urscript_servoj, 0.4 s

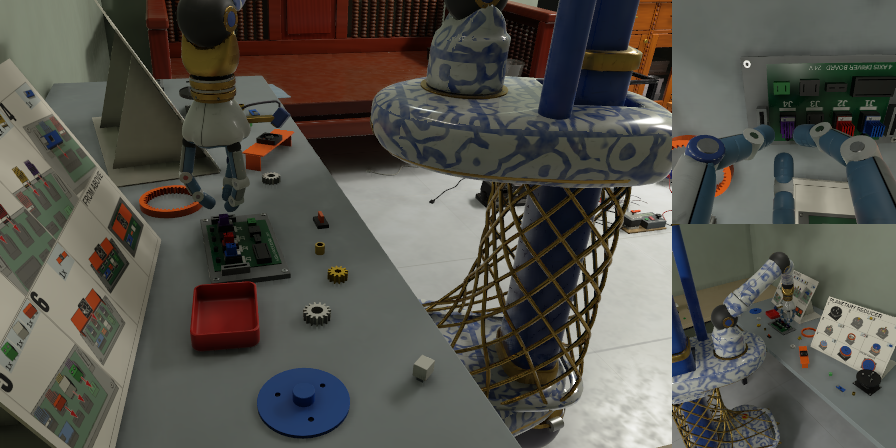R joints -10 54 40 93 -42 50 -8, 456 312 61, -1 0 -100, 24 97 0, 20, tips 0 -18 147, 16 9 147, -15 9 146. Torso joints 504. Base. Camera 290 1082 427, 0 -89 -46, -100 -1 3
servoj([-0.1818, 0.9353, 0.7055, 1.6285, -0.7378, 0.8740, -0.1415])
rq_move(219)
set_thumb([0.000, -0.018, 0.147])
set_index([0.016, 0.009, 0.147])
set_middle([-0.015, 0.009, 0.146])
set_torso([0.504])
set_base([0.000, 0.000, 0.0000])

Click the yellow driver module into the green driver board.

servoj([-0.0950, 0.6351, 0.5678, 2.0833, -0.8497, 0.4310, 0.1860])
rq_move(197)
set_thumb([0.000, -0.024, 0.147])
set_index([0.021, 0.012, 0.147])
set_middle([-0.021, 0.012, 0.146])
set_base([0.000, 0.000, -0.0001])
